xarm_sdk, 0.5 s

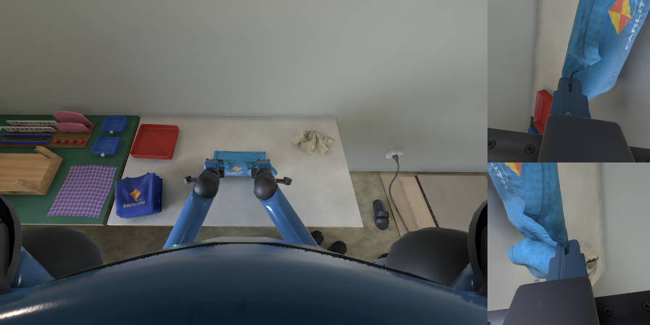R 483 -73 217, 74 -2 -67, 67 0 74, 2. L 485 120 216, 75 -1 -67, -67 0 -75, 2. Base. Camera 94 0 964, 47 0 -88, 1 -100 0
right.set_servo_cartesian([483.0, -73.3, 216.7, 131.9, 0.5, 89.0])
right.set_gripper_position(22)
left.set_servo_cartesian([485.4, 120.0, 215.9, -131.8, -0.2, -90.3])
left.set_gripper_position(18)
base.move(0.0, 0.0, 0.0)

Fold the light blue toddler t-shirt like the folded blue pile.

right.set_servo_cartesian([431.3, -72.9, 161.1, 136.2, 0.4, 89.4])
right.set_gripper_position(0)
left.set_servo_cartesian([434.3, 120.2, 160.5, -135.9, -0.3, -90.2])
left.set_gripper_position(0)
base.move(0.0, 0.1, 0.0)
